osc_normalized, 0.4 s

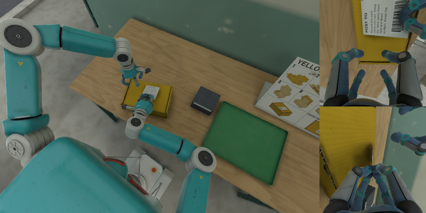R 462 136 933, 81 35 -46, 58 -52 63, 0, tips 0 -5 123, 6 0 122, 0 6 122, -6 0 123. L 483 243 965, 2 0 -100, -37 -93 -1, 54, tips 0 33 123, 33 0 123, 0 -34 123, -34 0 123. Base. Camera 232 -130 1632, 29 25 -92, 59 -81 -4

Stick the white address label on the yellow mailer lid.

[-0.038, -0.016, -0.114, -0.044, 0.103, 0.001, 1.00, 0.000, 0.007, -0.006, 0.000, -0.006, 0.000, 0.000, 0.000, 0.000, 0.000, 0.000, 0.000, 0.000, 0.000, 0.000, 0.000, 0.000, 0.000, 0.15, 0.000, 0.000, 0.000, 0.000, 0.000, 0.000, 0.000, 0.000, 0.000, 0.000, 0.000, 0.000, 0.000, 0.000, 0.000]
